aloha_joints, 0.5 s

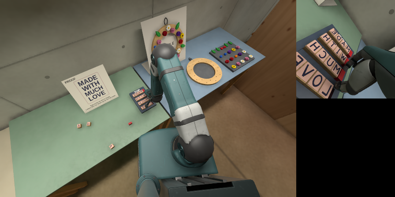R joints -13 65 117 -40 -16, 511 113 41, 8 -15 -98, 90 45 1, 18, tips 15 24 124, 16 71 126, 6 44 64. Torso joints 831. Base. Camera 5 168 945, 48 -4 -87, -8 -100 0
[-0.235, 1.136, 2.040, -0.707, -0.286, 0.19, 0.015, 0.024, 0.124, 0.016, 0.071, 0.126, 0.006, 0.044, 0.064, 0.831, 0.000, 0.000, 0.000]

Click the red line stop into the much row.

[-0.245, 1.132, 2.073, -0.862, -0.288, 0.20, 0.015, 0.023, 0.124, 0.016, 0.070, 0.125, 0.006, 0.043, 0.073, 0.831, 0.000, 0.000, 0.000]
